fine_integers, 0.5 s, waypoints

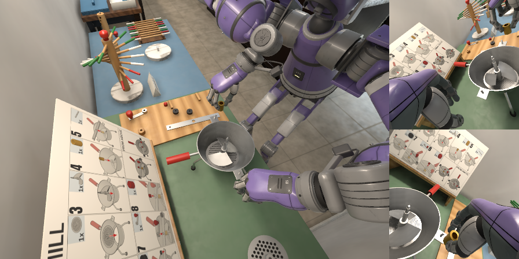R 494 -42 1001, -1 0 -100, 92 -39 -1, 15, tips 15 33 124, 24 62 126, 6 63 125, -10 43 56. L 637 222 1008, 0 0 -100, -54 84 0, 26, tips 15 -27 125, 23 -67 126, 6 -67 125, -10 -40 66. Base. Camera 823 220 1448, -35 -44 -83, -78 63 0
49362,-4161,100065,-26174,-17310,70,1455,1519,3273,12425,2367,6199,12561,613,6257,12516,-1006,4316,5621,63659,22207,100813,-8831,30147,16,2567,1479,-2652,12456,2341,-6732,12553,629,-6705,12541,-996,-4016,6600,0,0,0

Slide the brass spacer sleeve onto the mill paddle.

54627,3939,101519,-20244,-24003,-46,40,1615,4265,12158,2271,5649,12347,599,5860,12360,-1003,4276,5644,63655,22216,100794,-8831,30154,7,2580,1494,-2639,12455,2339,-6738,12551,625,-6686,12540,-993,-4015,6539,-2,-2,0
